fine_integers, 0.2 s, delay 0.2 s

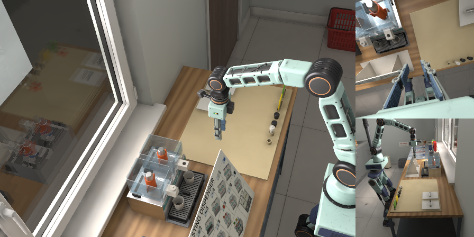R 520 -81 312, 0 1 -100, 0 -100 -1, 40. Base. Camera 203 910 1583, 30 -59 -75, -93 -36 -8
51969,-8086,31163,-31360,-26,51,3977,0,0,0

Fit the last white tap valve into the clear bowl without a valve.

46936,-16952,30608,-31428,-120,53,3978,1,1,1
